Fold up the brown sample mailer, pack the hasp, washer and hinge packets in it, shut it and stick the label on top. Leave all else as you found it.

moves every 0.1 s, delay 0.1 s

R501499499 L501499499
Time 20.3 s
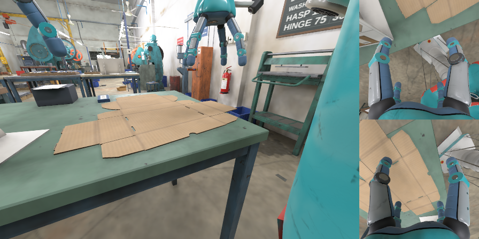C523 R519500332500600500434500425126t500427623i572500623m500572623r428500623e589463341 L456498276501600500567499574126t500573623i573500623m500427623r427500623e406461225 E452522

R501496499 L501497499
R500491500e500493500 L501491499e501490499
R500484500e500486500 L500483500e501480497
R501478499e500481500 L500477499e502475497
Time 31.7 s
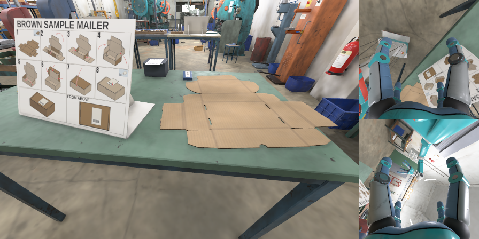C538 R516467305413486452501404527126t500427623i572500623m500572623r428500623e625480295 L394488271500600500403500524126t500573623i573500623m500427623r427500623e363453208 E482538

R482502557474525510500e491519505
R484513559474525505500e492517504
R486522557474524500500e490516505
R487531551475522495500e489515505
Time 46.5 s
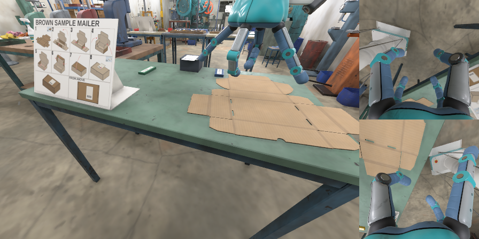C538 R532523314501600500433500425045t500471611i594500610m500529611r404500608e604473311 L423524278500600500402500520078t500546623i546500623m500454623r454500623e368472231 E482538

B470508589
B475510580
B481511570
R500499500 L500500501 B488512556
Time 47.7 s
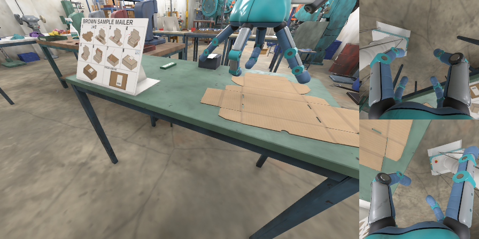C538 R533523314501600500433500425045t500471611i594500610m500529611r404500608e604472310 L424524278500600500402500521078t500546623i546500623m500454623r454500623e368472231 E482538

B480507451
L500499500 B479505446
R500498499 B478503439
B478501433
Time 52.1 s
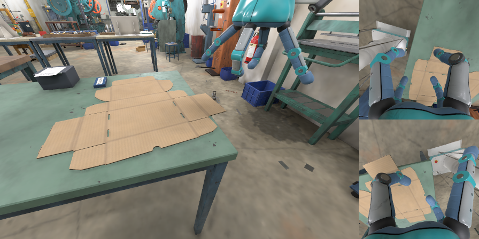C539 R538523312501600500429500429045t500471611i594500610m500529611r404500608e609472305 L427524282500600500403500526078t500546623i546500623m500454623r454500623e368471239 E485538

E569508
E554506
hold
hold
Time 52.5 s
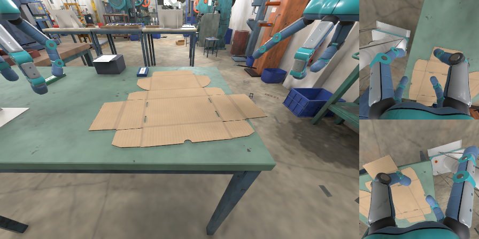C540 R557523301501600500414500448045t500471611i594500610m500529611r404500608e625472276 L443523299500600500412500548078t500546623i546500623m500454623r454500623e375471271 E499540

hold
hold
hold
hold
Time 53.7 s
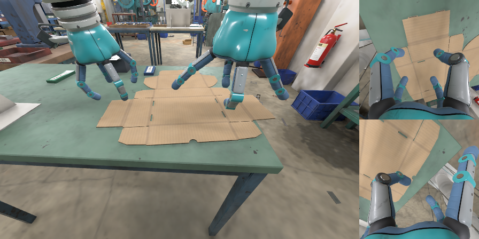C540 R519536303500599512494512401045t500471611i594500610m500529611r404500608e590481293 L467541326508597522442486580078t500546623i546500623m500454623r454500623e396484285 E500540

R467533503502486500500 L532524535511517498500
R472536503501492500500 L531523534511517498500
R477544503501496500500 L531524535510518498500
R482547502 L529522533509516498500
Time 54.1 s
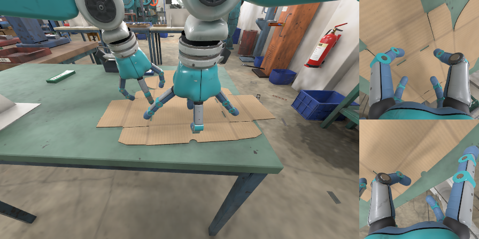C540 R506553305499599514509514401045t500471611i594500610m500529611r404500608e577490294 L481552342517593533463475590078t500546623i546500623m500454623r454500623e408491289 E500540

R490531501 L518513520507510499500
R497510500 L507503506
hold
R500498498
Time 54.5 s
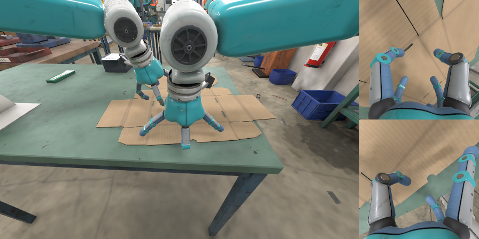C540 R503561305499599514509514401045t500471611i594500610m500529611r404500608e574495292 L485555347521591537471470591078t500546623i546500623m500454623r454500623e413493290 E500540

hold
hold
R501503500 L500505500
R501509501 L501511501
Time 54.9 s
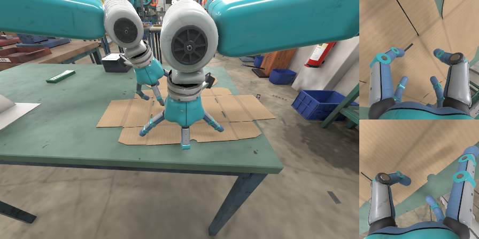C540 R504562305499599514508514401045t500471611i594500610m500529611r404500608e574495292 L485556347521591537471470591078t500546623i546500623m500454623r454500623e413494290 E500540

R500512501 L501513501
R500511501 L500512501500501500500
R500510499 L500512500
R500509499 L501511499
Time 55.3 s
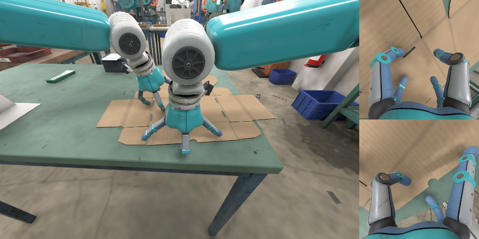C540 R504567306499599514508514401045t500471611i594500610m500529611r404500608e574498291 L486562348522591537472470591078t500546623i546500623m500455623r454500623e415496289 E500540

R501510500 L500514499
R501511501 L500518499m500498501
Rm500502503 L500518499
Rm500503505r499500499 L499518499m500498502
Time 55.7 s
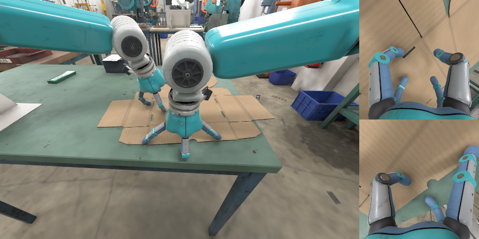C540 R503569306499599514509514401042t500471611i595500609m500527607r404500608e573499292 L486562349521591537473470591078t500546623i547500622m500455621r454500623e416497290 E500540

R501508503m500504506 L499518499m500497503
Rm500505507 Li499500502
Ri502500498r499500499
R501507505m500506508r501500501 Li500500503m500496503
R501506507m500507509r501500501 Lm500495503
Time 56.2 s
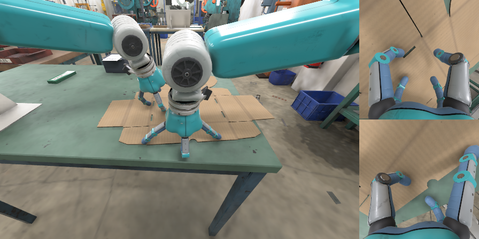C540 R503569306499599513509513401042t500471611i596500609m500527608r403500607e573499292 L486562349521591536473470592077t500546623i546500622m500456622r454500623e416497290 E500540

R501505509m500507509
R501505510i503500497m500507509 Lm500494503
R501505511i502500498 Lm500493503
R501505511
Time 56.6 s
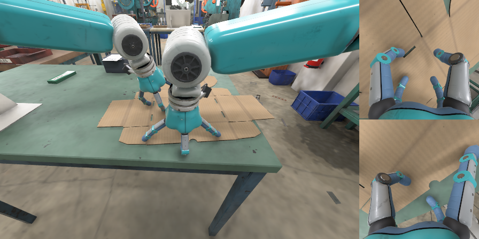C540 R503568308499599512509513401047t500471611i596500609m500531611r404500608e573498292 L486562349521591536473470591077t500546623i546500623m500456623r454500623e416497291 E500540

R501505511 Li501500502m500492502
R501504510
R502505508m500502505 Lm500491502
Rm500501504
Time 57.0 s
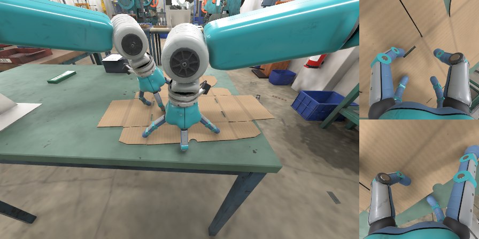C540 R503567310498599513509513401048t500471611i596500609m500533613r404500608e572498292 L486562349521591536473471592077t500546623i546500623m500456623r454500623e416497290 E500540

Rm500500503 Lm500490502
Rm500499503 Li502500501
Lm500489501
Rm500499502
Rm500499502 Lm500488501
R502505504
R501504505m500499502 Lm500487501
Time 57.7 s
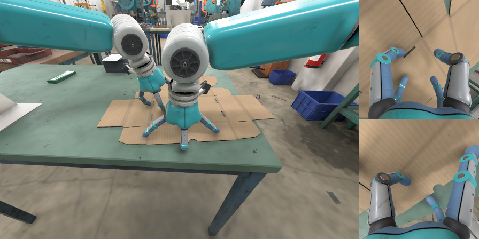C540 R503567311498599513508513401046t500471611i596500609m500530612r404500608e572498292 L486562349521591536472471592077t500546623i546500623m500456623r454500623e416497290 E500540

R501504506 Li503500501
R501504506m500499501 Lm500486501
R501503506502501500500
R501501505504501500500 Lm500485501
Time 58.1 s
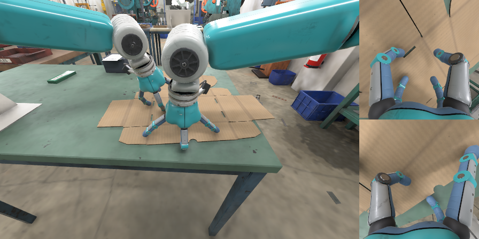C540 R503567311499599514508514401047t500471611i596500609m500532612r404500608e572498292 L486562349521591536472471592077t500546623i546500623m500456623r454500623e416497290 E500540

R501500504506500500500m500497501
R501498504508500500500m500496500 Lm500484501
R501497504509500501500
R501497504509500501500m500495499
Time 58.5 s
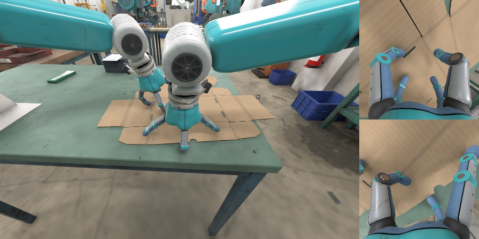C540 R503566311498597523508523403048t500471611i596500609m500533613r404500608e573497292 L486562349521591535472471592077t500546623i546500623m500456623r454500623e416497290 E500540

R501496503508500501500m500494498 Li504500501m500483500
R501495503507501500500m500493498
R501495504507501500500i501500499m500492497 Lm500482500
R500495504507500501500
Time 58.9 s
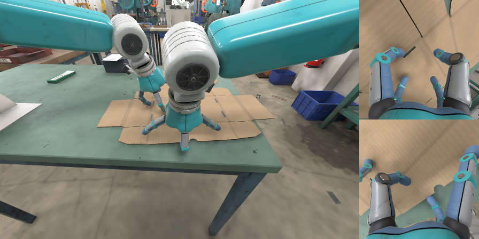C540 R503565311497594533508533406049t500471611i596500609m500533613r404500608e574497293 L486562349521591535472471592077t500546623i546500623m500456623r454500623e416497290 E500540

R500495504506500501500m500491496 Lm500481500
R500495504505500500500m500490495 Li504500502
R500495504504500500500m500489495 Lm500480500
R500495505m500489495 Li505500502
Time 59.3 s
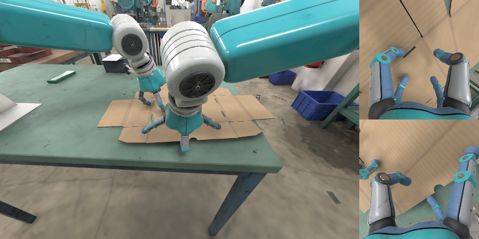C540 R503563311497592540508540409048t500471611i595500610m500532612r404500608e574497293 L486562349521591535472471592077t500546623i546500623m500456623r454500623e416497290 E500540

R501495506m500489495
R500495507m500488495 Lm500479500
R500495507
R500494507m500488495 Lm500478500
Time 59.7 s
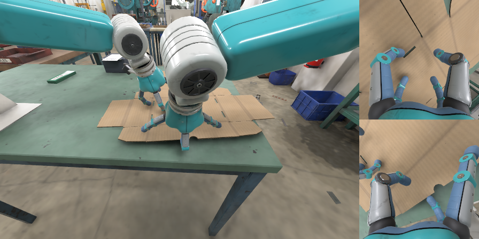C540 R503562311497592540508540409048t500471611i595500610m500532612r404500608e574496293 L486562349521591536472471591077t500546623i546500623m500456623r454500623e416497290 E500540

R500494507m500487494
R500495505m500495498 Lm500477499
R500494503m500505503 Li506500501
R500493503m500508504
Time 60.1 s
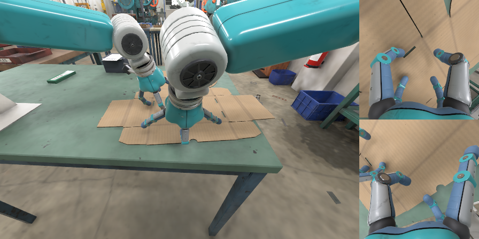C540 R503559312497591541508541409038t500471611i595500610m500522608r404500608e575494293 L486562349521591535472471591077t500546623i546500623m500456623r454500623e416497290 E500540

R500494503 Lm500476499
R500497503
hold
Lm500475499
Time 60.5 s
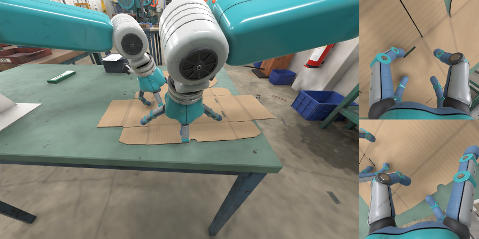C540 R503558313497591541508541409044t500471611i595500610m500528611r404500608e575493294 L486562349521591535472471592077t500546623i546500623m500456623r454500623e416497290 E500540

Li507500501m500475498
Lm500474498
hold
R500501503 Li507500502
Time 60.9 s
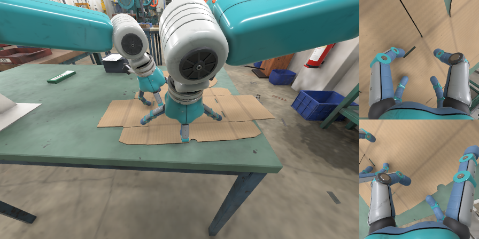C540 R503558313497591541508541409044t500471611i595500610m500529611r404500608e575493294 L486562349521591535472471592077t500546623i546500623m500455623r454500623e416497290 E500540

R501502504 Lm500473498
hold
hold
Li508500501m500472497
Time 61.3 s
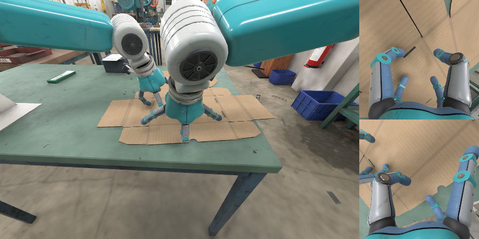C540 R503558314497591541508541409044t500471611i595500610m500529611r404500608e575493294 L486562349521591535472471591077t500546623i546500623m500455623r454500623e416497290 E500540

hold
R500502498497500500500
R501507491490500499500
R502511487486500499500 Li509500501m500471497
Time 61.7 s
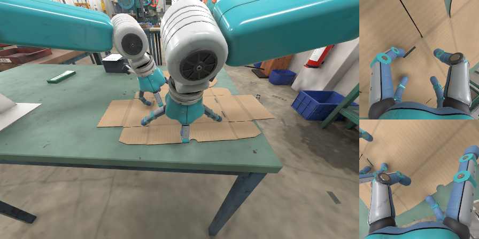C540 R503560311497594535508535407044t500471611i595500610m500529611r404500608e575494293 L486562349521591535472471591077t500546623i546500623m500455623r454500623e416497290 E500540

R501512489486500499500
R501513494489500499500
R500514499492500499500
R500514501493500500500
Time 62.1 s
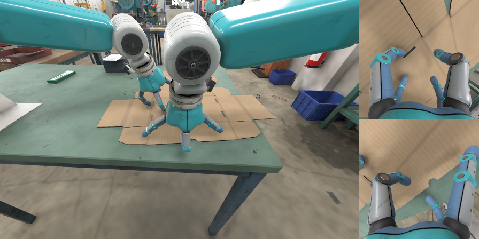C540 R504565307499598519508519402044t500471611i595500610m500529611r404500608e574497292 L486562349521591535472471591077t500546623i546500623m500455623r454500623e416497290 E500540

R500512501495500500500 Lm500470497
R500508502497500500500 Li510500501m500470496
Rm500501501
R500503504m500502502
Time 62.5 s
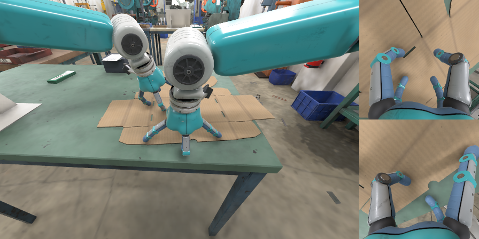C540 R504568307499599514508514401043t500471611i595500610m500527609r404500608e574499292 L486562349521591536472471591077t500546623i546500623m500455623r454500623e416497290 E500540

R500503506
R500503508m500503503 Lm500470496
R501503509 Lm500469496
R501503510m500502504
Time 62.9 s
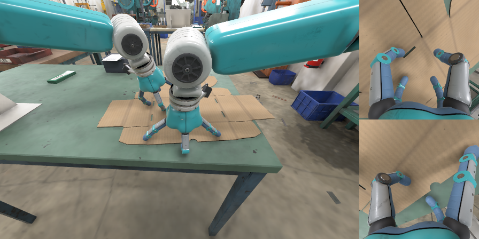C540 R503568309498599513508513401044t500471611i595500610m500529609r404500608e573499292 L486562349521591536472471591077t500546623i546500623m500455623r454500623e416497290 E500540

R501503512m500502504 Li511500501
R500503511
Rm500502504
Rm500500504
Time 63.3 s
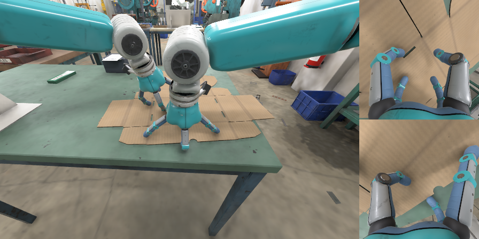C540 R503568311498599513509513401047t500471611i595500610m500532610r404500608e572498292 L486562349521591536472471591077t500546623i546500623m500455623r454500623e416497290 E500540

R501504505m500499504
Rm500498504
R501504506 Li512500501m500468495
R501504508m500497504
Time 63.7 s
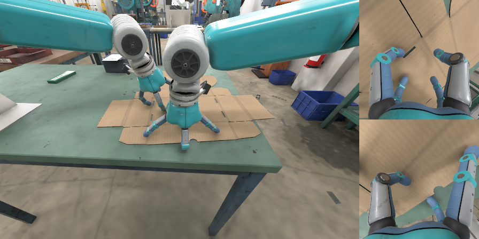C540 R503568311498599513509513401048t500471611i595500610m500532611r404500608e572498292 L486562349521591536472471591077t500546623i546500623m500455623r454500623e416497290 E500540

R501505509
R501505509m500495503
R501504509503501500500m500493503
R501503508505501500500m500492502 Li512500500
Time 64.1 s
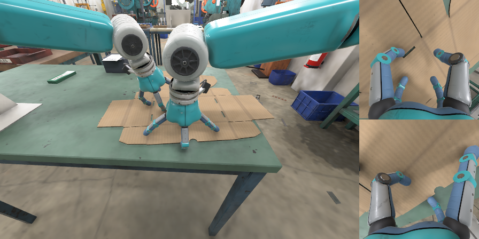C540 R503567312498599513508513401051t500471611i595500610m500535613r404500608e572498293 L486562349521591536472470591078t500546623i546500623m500454623r454500623e416497291 E500540

R501502507507500500500m500490501
R501501507509500500500m500489500
R501500506510501500500m500488499
R501499506510501501500m500486499
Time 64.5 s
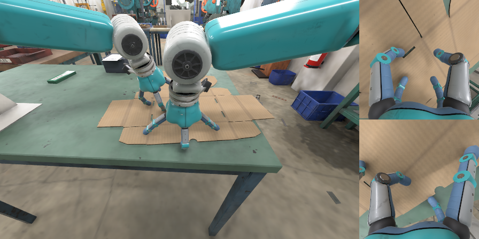C540 R503566312498598522509522403051t500471611i595500610m500535614r404500608e573497293 L486562349521591536472470591078t500546623i546500623m500454623r454500623e416497290 E500540

R501498507510500501500m500485498
R500498507509500501500m500484497
R500497507509501501500m500483495
R500496507508501501500m500482494
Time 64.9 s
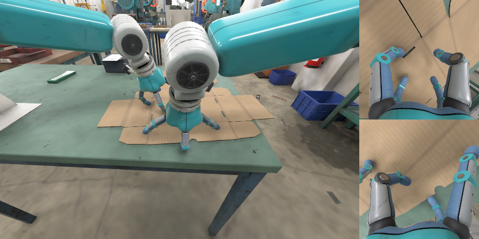C540 R503565312497594533508533406051t500471611i595500610m500536615r404500608e574497293 L486562349521591536472470591078t500546623i546500623m500454622r454500623e416497290 E500540

R500496508507501500500m500481493 Lm500469496
R500495508506501500500m500480492
R500495508505501501500m500479491
R500495509m500479490 Lm500470496
